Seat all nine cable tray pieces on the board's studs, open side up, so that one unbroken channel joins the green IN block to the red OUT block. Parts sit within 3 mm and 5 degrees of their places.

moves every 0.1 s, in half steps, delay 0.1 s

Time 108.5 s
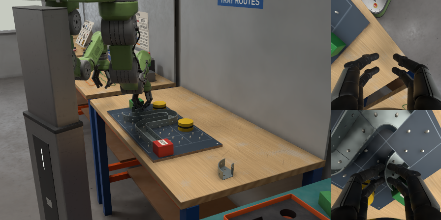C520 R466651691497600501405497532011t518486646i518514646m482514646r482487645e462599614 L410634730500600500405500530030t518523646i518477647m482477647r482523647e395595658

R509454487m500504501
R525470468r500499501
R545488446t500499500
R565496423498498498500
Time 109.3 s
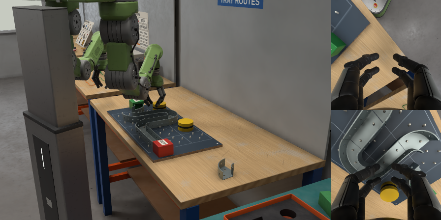C520 R487642667497600502405497530024t518480646i518520647m482520647r482480647e467602593 L410634729500600500405500530030t518523646i518477647m482477647r482523647e395595658

R590502393
R590502391496498498500
R590502391
R590502391498496500500
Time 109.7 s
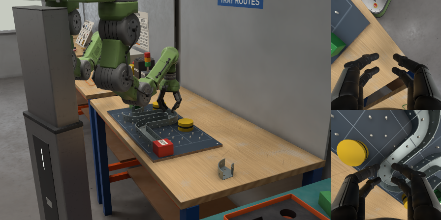C520 R506643645498600501404498529024t518480646i518520647m482520647r482480647e468603580 L410634730500600500405500530030t518523646i518477647m482477647r482523647e395595658

R590502391
R588500389498498498500
R584500387
R578502384496498498500
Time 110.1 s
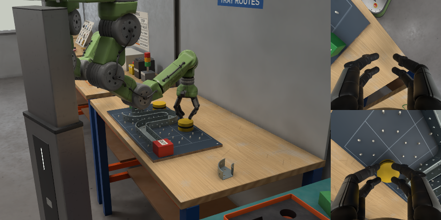C520 R525643622498600502404497527024t518480646i518520647m482520647r482480647e469601573 L410634729500600500405500530030t518523646i518477647m482477647r482523647e395595658

R573502380496496498500
R563502375
R552504370498498498500
R540502365498498498500e500490478
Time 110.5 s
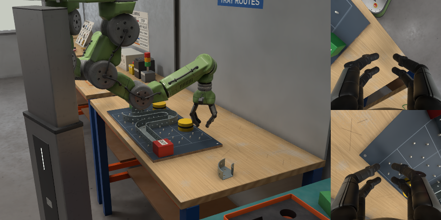C520 R539643597498600501403498526024t518480646i518520647m482520647r482480647e471600569 L410634729500600500405500530030t518523646i518477647m482477647r482523647e395595658

R530502362e498486480 Le500500500
R518504361496498498500
R510504360
R502504360498498498500
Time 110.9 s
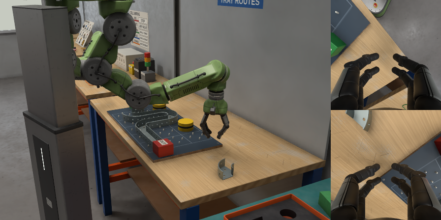C520 R545644568499600501403499524024t518480646i518520647m482520647r482480647e471597564 L410634729500600500405500530030t518523646i518477647m482477647r482523647e395595658

R496504365
R492502383498498500500
R492502405496498500500
R493502437
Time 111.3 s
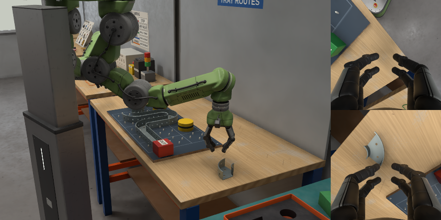C520 R545644542500600502403499523024t518480646i518520647m482520647r482480647e472596560 L410634729500600500405500530030t518523646i518477647m482477647r482523647e395595658

R495500467
R497498488
hold
hold
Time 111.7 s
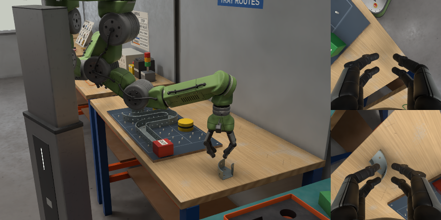C520 R544644535500600500403500523024t518480646i518520647m482520647r482480647e473596559 L410634729500600500405500530030t518523646i518477647m482477647r482523647e395595658

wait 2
R498500500
R496502500
hold
R498500500
hold
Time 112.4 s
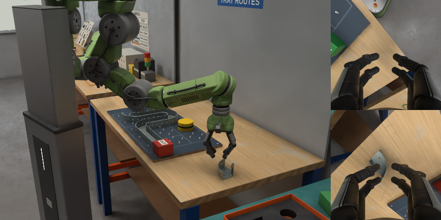C520 R544645536500600500403500523024t518480646i518520647m482520647r482480647e472596559 L410634729500600500405500530030t518523646i518477647m482477647r482523647e395595658

hold
R498510500
R498524502
R500540502
R500548500t500502500i500497500m500497500r500503500
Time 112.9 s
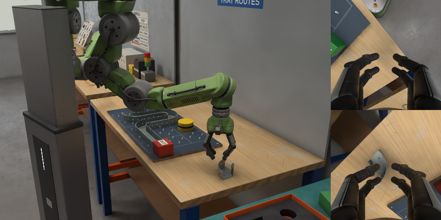C520 R544648536500600500403500523024t518480646i518520647m482520647r482480647e472599560 L410634729500600500405500530030t518523646i518477647m482477647r482523647e395595658

R498546500i500495499m500495499r500505499
R498536500t500509497i500486495m500487495r500513495
R498522500t500504500i500496500m500496500r500504500
R498510500t500503501i500497501m500498501r500502501
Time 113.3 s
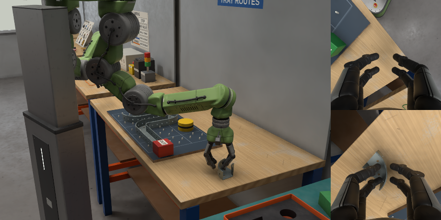C520 R544658536499600500403499523011t518485645i518512644m482512644r482488644e472602560 L411634729500600500405500530030t518523646i518477647m482477647r482523647e395595658

R498504498t500501502i500500503m500500503r500500503
R498502498t500503501i500497501m500497501r500503501
R498502498t500505500i500495500m500496500r500505500
Rt500505500i500494500m500494500r500506500
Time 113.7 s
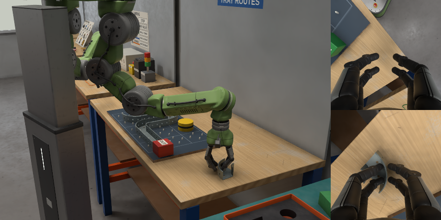C520 R544659536500600500403500523007t518488647i518511647m482511647r482489647e471602560 L410634729500600500405500530030t518523646i518477647m482477647r482523647e395595658

R498500500t500505500i500494500m500495500r500506500
Rt500505500i500499500m500499500r500501500
Rt500506497i500490495m500490495r500510495
Rt500514492i500478487m500479488r500522487
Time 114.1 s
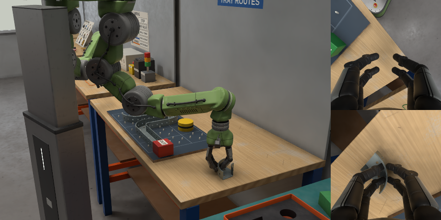C520 R544659536500600500403500523000t518492648i518509648m482509647r482492648e471602560 L410634729500600500405500530030t518523646i518477647m482477647r482523647e395595658

R498496498t500521487i500467479m500469480r500532479
R500486498
R500468498r500530481
R498452500i500470481
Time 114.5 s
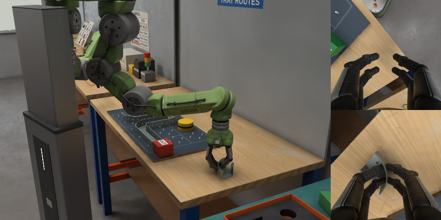C520 R544657536500600500403500523000t518493646i518506646m482507646r482494646e472601560 L411634729500600500405500530030t518523646i518477647m482477647r482523647e395595658

R496438500
R498434500
R500446498
R498462498
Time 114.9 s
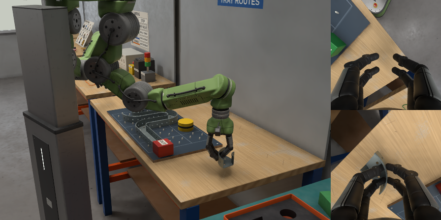C520 R544644536500600500403500523000t518493646i518506646m482507646r482494646e472596559 L410634729500600500405500530030t518523646i518477647m482477647r482523647e395595658

R498480498
hold
hold
R499498506
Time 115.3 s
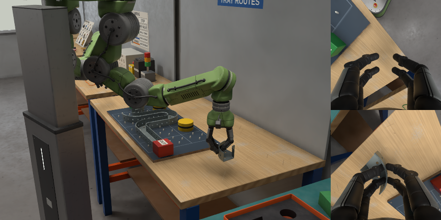C520 R544641536500600500403500523000t518493646i518506646m482507646r482494646e473595559 L411634729500600500405500530030t518523646i518477647m482477647r482523647e395595658

R500498518
R502500546
R503500577500502500500
R505498607
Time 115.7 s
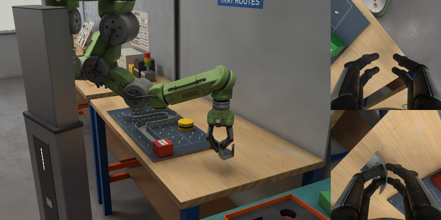C520 R545641543500600500403500523000t518493646i518506646m482507646r482494646e472596561 L411634729500600500405500530030t518523646i518477647m482477647r482523647e395595658

R505498629502504498500
R500498637502504498500
R492498638
R482498637502502500500
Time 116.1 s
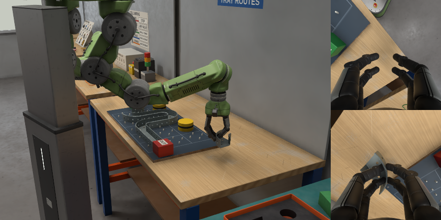C520 R545641571500600499403500525000t518493646i518506646m482507646r482494646e471598566 L410634729500600500405500530030t518523646i518477647m482477647r482523647e395595658

R470500636502504500500
R458498633502504498500
R448498630502504498500
R437498625
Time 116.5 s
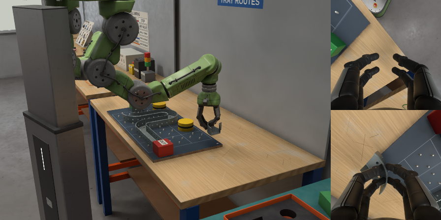C520 R538641600501600498404501528000t518493646i518506646m482507646r482494646e470600570 L410634729500600500405500530030t518523646i518477647m482477647r482523647e395595658

R425498618502504500500
R414498609
R405498602504504500500
R395500593
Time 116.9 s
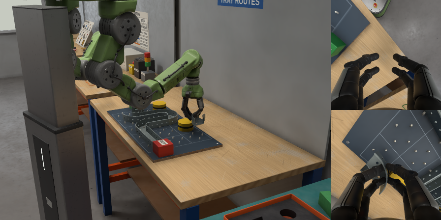C520 R522641624502600498405502530000t518493646i518506646m482507646r482494646e468602574 L410634730500600500405500530030t518523646i518477647m482477647r482523647e395595658

R388500586502502502500
R387498580502504502500
R385498580
R385498580502502500500
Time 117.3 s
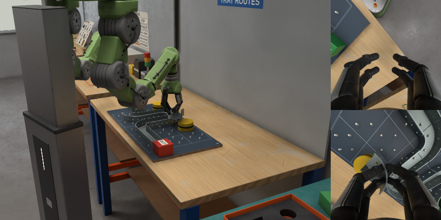C520 R498641643502600499405502532000t518493646i518506646m482507646r482494646e465604579 L410634729500600500405500530030t518523646i518477647m482477647r482523647e395595658

R383498578502504500500
R383498578
R385498578502504502500
R385496578
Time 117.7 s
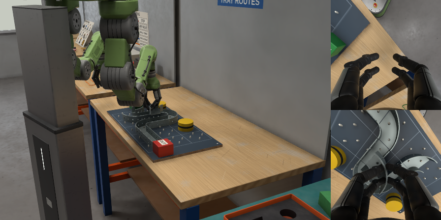C520 R473642660503600498406503534000t518493646i518506646m482507646r482494646e461604591 L410634730500600500405500530030t518523646i518477647m482477647r482523647e395595658

R385496576502502502500
R393496571502502502500
R406500562504504502500
R432510544
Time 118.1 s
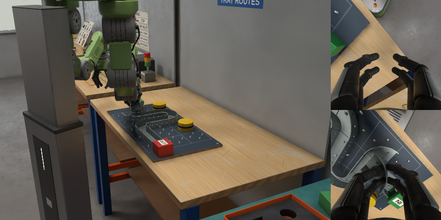C520 R450642676502600498407503536000t518493646i518506646m482507646r482494646e454602605 L410634730500600500405500530030t518523646i518477647m482477647r482523647e395595658

R458524524
R481536510t502520488i499470481m499471482r499529482
R496542502
R502534498502500500500
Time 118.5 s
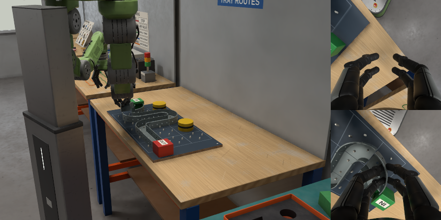C520 R441648681502600499407502537000t518494646i518506646m482507646r482494646e451605608 L410634730500600500405500530030t518523646i518477647m482477647r482523647e395595657

R502520498
hold
R500500498
hold
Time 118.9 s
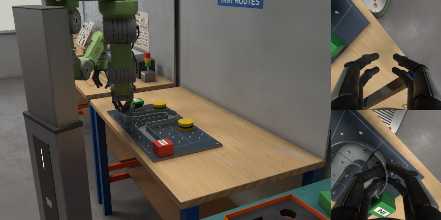C520 R442652681502600499407502537000t518494646i518506646m482507646r482494646e451606607 L410634730500600500405500530030t518523646i518477647m482477647r482523647e395595658

Ri499470481m499471482r499529482
Ri499470481m499471483r499529482
Ri499470481m499471483r499529482
Ri499470481m499471482r499529482
R502496496i499470481m499471483r499529482
Ri499470481m499471483r499529482
R500498496i499470481m499471483r499529482
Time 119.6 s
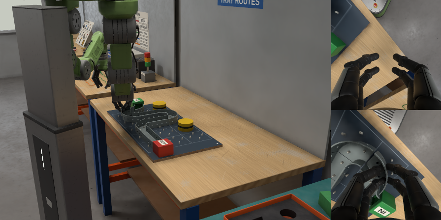C520 R442652681502600499407502537000t518494646i518506646m482507646r482494646e452606607 L410634730500600500405500530030t518523646i518477647m482477647r482523647e395595658

Ri499470481m499471483r499529482
Ri499470481m499471483r499529482
Ri499470481m499471483r499529482
R502500496i499470481m499471482r499529482
R505502494i499470481m499471482r499529482
R505504494i499470481m499471483r499529482
R505506494i499470481m499471483r499529482
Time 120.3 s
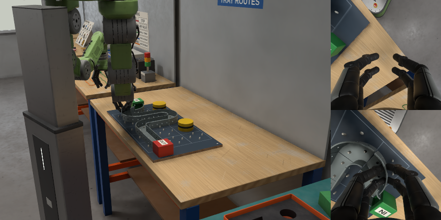C520 R443653681502600499407502537000t518494646i518506646m482507646r482494646e452606606 L410634730500600500405500530030t518523646i518477647m482477647r482523647e395595658

R502510496i499470481m498471483r498529482
R500512498i498470481m498471483r498529482
R500512498i498470481m498471483r498529482
R500510498i498470481m498471482r498529482
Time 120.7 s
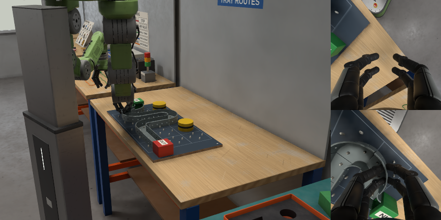C520 R443655681502600499407502537000t518494646i518506646m482507646r482494646e452607606 L410634730500600500405500530030t518523646i518477647m482477647r482523647e395595658

R500506496i498470481m498471482r498529482
R500502496i498470481m498471483r498529482
Ri498470481m498471482r498529482
Ri498470481m498471482r498529482
Ri498470481m498471482r498529482
Ri498470481m498471482r498529482
Rt501511495i499484492m499484493r499516493
Rt500499500i500499500m500499500r500501500
R500498496i500501500m500501500r500499500
R500496496t500499500i500501500m500501500r500499500
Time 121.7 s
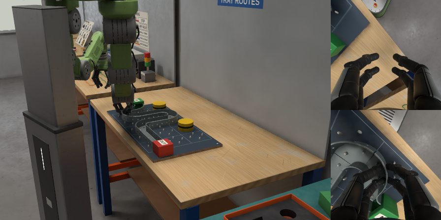C520 R443656680502600499407502537000t518492646i518508647m482508646r482493647e452607606 L410634730500600500405500530030t518523646i518477647m482477647r482523647e395595658

R500494498t500501499i500499499m500499499r500501499
R500490498t500500499i500500499m500499499r500500499
R498480498t500494499i500507499m500506499r500493499
R498462498t501486500i500515500m500514500r500485500
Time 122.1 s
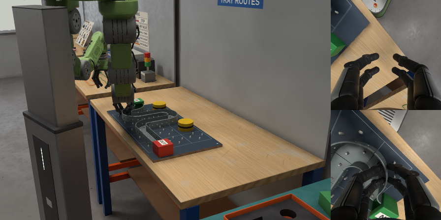C520 R443655680502600499407502537002t518490646i518509646m482509646r482491646e452607606 L410634730500600500405500530030t518523646i518477647m482477647r482523647e395595658

R500444498t501483500i500517500m500517500r500482500
R500432496502500504500t500489501i500511501m500512501r500488501
R500428498t500496500m500505500r500495500
R500436498
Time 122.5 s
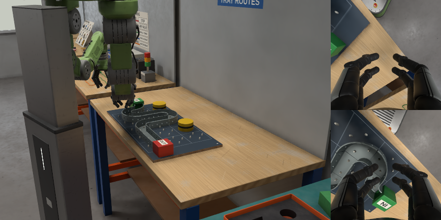C520 R443643680500600501407500537034t518474646i518524646m482525646r482475646e452603607 L410634730500600500405500530030t518523646i518477647m482477647r482523647e395595658

R500454498t500501500
R500474498
R500488498
hold
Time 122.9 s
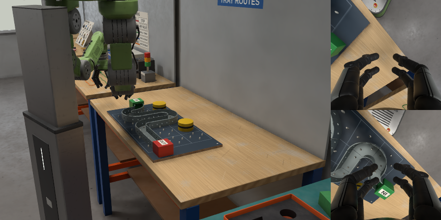C520 R443634680500600500407500537034t518475646i518525647m482525646r482475646e452599609 L410634730500600500405500530030t518523646i518477647m482477647r482523647e395595658

hold
hold
hold
hold
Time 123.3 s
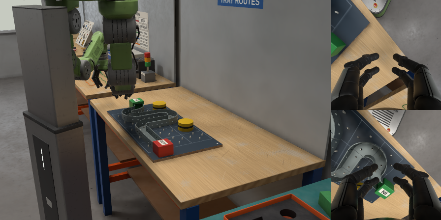C520 R443634680500600500407500537033t518475646i518525647m482525646r482475646e452599609 L410634730500600500405500530030t518523646i518477647m482477647r482523647e395595658

hold
hold
hold
hold
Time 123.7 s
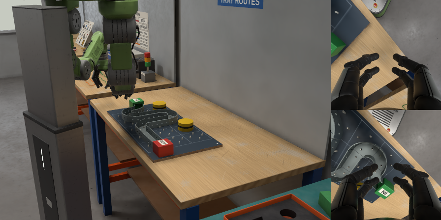C520 R443634680500600500407500537033t518475646i518525647m482525646r482475646e452599609 L410634730500600500405500530030t518523646i518477647m482477647r482523647e395595658

done
